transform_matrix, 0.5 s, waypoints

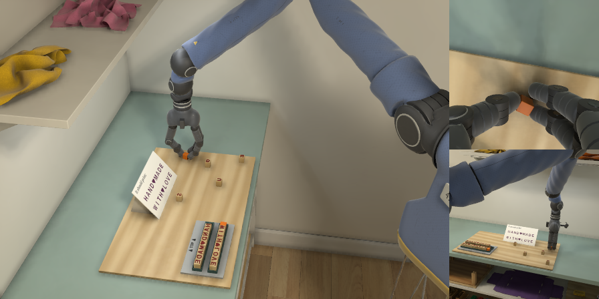R 462 -894 834, -2 2 -100, -89 45 3, 10, tips 0 -16 176, 15 14 177, -15 18 178. Base. Camera 1017 576 1920, -36 -74 -57, -90 43 1
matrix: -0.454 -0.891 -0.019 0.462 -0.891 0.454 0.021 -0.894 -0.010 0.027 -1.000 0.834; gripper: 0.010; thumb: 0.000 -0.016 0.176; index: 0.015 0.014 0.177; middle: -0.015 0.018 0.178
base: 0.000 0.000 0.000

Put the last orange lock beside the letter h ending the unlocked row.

matrix: -0.389 -0.921 -0.031 0.478 -0.921 0.388 0.033 -0.811 -0.019 0.041 -0.999 0.886; gripper: 0.000; thumb: 0.000 -0.008 0.173; index: 0.015 0.010 0.176; middle: -0.015 0.009 0.175
